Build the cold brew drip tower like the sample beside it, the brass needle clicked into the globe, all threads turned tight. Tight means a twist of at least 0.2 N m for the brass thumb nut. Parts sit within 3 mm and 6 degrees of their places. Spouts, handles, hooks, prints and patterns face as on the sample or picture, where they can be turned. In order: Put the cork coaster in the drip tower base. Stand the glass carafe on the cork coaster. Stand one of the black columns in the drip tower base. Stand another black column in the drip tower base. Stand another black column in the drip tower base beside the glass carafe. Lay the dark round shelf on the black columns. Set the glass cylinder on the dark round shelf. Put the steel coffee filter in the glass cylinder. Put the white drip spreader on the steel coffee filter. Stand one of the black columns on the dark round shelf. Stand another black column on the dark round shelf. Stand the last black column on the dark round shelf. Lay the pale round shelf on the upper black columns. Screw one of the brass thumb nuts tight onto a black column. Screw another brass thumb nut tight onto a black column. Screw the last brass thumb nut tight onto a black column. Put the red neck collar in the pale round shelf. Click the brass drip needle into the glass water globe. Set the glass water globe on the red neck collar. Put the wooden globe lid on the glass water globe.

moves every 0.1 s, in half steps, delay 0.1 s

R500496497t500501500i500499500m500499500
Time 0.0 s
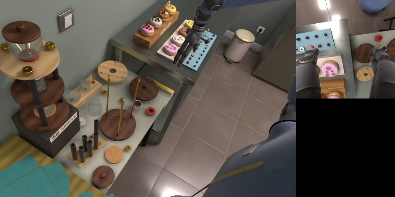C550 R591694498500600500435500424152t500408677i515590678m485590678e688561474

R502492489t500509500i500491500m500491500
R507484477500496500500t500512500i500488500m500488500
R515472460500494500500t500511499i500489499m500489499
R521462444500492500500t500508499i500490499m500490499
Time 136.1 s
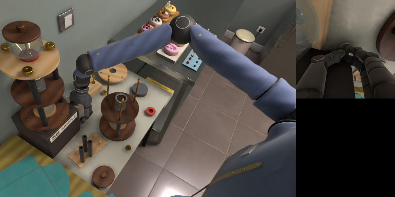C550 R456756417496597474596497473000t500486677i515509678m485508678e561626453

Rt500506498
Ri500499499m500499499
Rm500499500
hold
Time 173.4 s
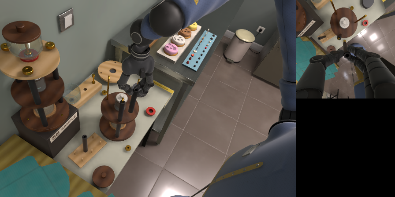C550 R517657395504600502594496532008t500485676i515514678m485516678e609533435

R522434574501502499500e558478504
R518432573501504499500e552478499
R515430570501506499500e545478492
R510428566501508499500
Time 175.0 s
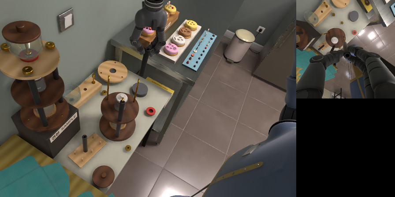C550 R523635426505600501597495524008t500485676i515514678m485516678e630526437

R497504497503500500500
R493516502504500498500
R492524503
R493526502503500500500
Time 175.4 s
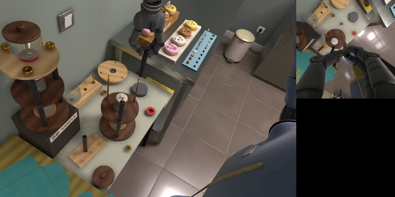C550 R522638426506600502597494524008t500485676i515514678m485516678e628526436

R499524501
R501520499
R501516496
R500514494e492506503
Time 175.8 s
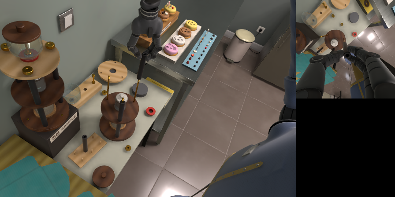C550 R522644427506600503597494524008t500485676i515514678m485516678e625529439

R501512496
R500512497
R500510497
hold
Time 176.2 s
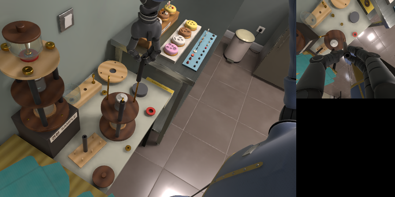C550 R521647427506600503597494524008t500485676i515514678m485516678e624530439

hold
R501498496
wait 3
R498496496
hold
hold
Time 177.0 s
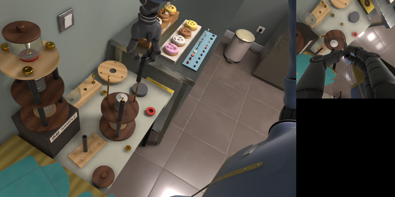C550 R521648427506600503597494524008t500485676i515514678m485516678e624530440

hold
R501514496
R501532496
R500548497
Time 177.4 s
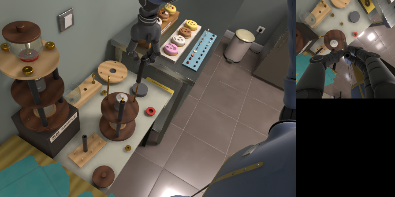C550 R521650427506600503597494524008t500485676i515514678m485516678e624531441

R500558497
R500564497e476530524
R500564497500500500500e476530521
R501564496e474534525
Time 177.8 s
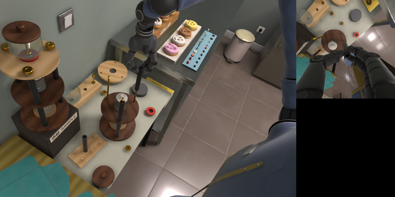C550 R521664427506600503597493524008t500485676i515514678m485516678e619536445

R501562496e476536527
R500562497e476536524
R500560497e476548535
R501546496e481556545
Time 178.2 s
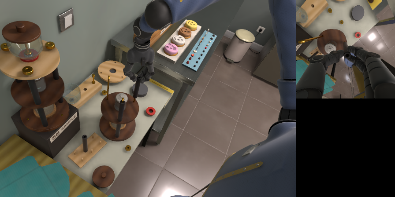C550 R521679427506600503597493524008t500485676i515514679m485516678e614543450

R500532497e488544535
R500522497
R500514494
R500506494
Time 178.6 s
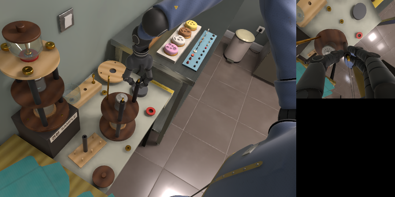C550 R521686427506600503597493524008t500485676i515514679m485516678e611552456

Rt500506498i500493497m500493497
R500498497
hold
Rt500505498i500495498m500495498
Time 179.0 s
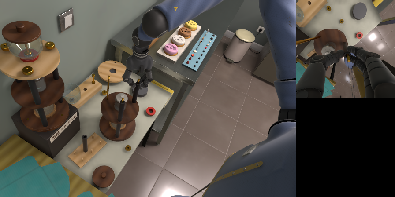C550 R521687427506600503597493524010t500484677i515515679m485517678e610552457

Rt500502499i500498499m500498499
R500496497t500499500i500501500m500501500
Rt500498500i500502500m500502500
Rt500497500i500503500m500503500
Rt500496500i500504500m500504500
Rt500493500i500508499m500507500
Ri500506499m500505500
Ri500504500m500501500
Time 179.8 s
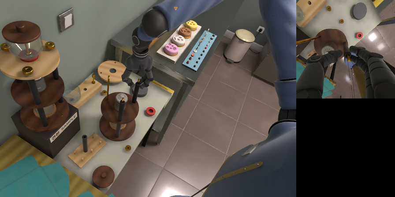C550 R521686427506600503597493524022t500478677i515521678m485523678e610552457

Ri500501500
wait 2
R500480497t500498500i500502500m500502500
R500460497
R501438496i500501500
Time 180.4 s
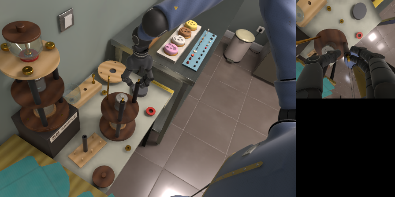C550 R521685427506600503597493524026t500475677i515524678m485523678e611552456

R500422494e523464478
R497412492e521460471
R488412486e511462467
R463430469
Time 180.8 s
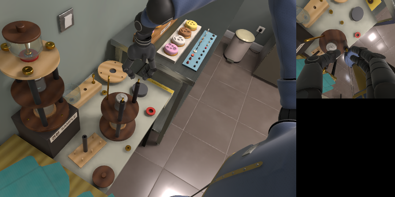C550 R521667426506600503597494524029t500474677i515525678m485525678e617541450

R439454451
R425478440500502500500
R423498433
R429518433500502500500e422518462
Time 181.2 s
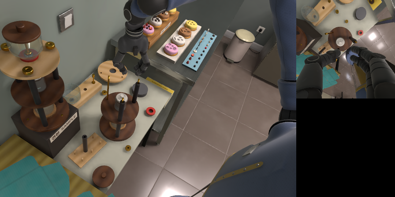C550 R507658416506600503597494523029t500474677i515525678m485525678e603540440

R437532432499504501500e425524467
R444546433500504503500
R450558439500504503500
R450566442499504501500
